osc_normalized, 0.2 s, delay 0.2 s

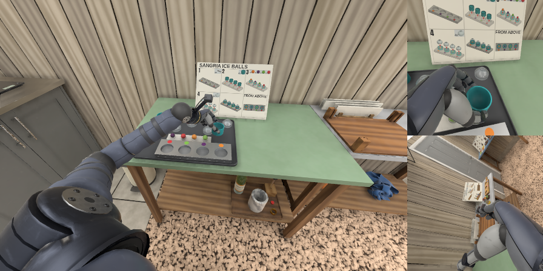R 421 -356 495, 89 45 7, 45 -85 -29, 96, tips 15 -12 123, 21 106 124, 4 106 125, -13 107 122, -28 104 102. L 616 309 92, 37 -54 -76, -83 -56 0, 32, tips 15 -12 124, 15 -75 125, 6 -44 63, -10 -41 57, -22 -41 51. Base. Head 34 41. Camera 120 47 515, 63 42 -65, 56 -83 0

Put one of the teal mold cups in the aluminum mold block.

[0.000, 0.000, 0.000, 0.000, 0.000, 0.000, -1.00, 0.000, 0.000, 0.000, 0.000, 0.000, 0.000, 0.000, 0.000, 0.000, 0.000, 0.000, 0.000, 0.000, 0.000, 0.000, -0.168, -0.156, -0.020, 0.029, 0.007, -0.014, 0.64, 0.000, 0.000, 0.000, 0.000, 0.000, 0.000, 0.000, 0.000, 0.000, 0.000, 0.000, 0.000, 0.000, 0.000, 0.000, 0.000, 0.000, 0.000, 0.000, 0.000]
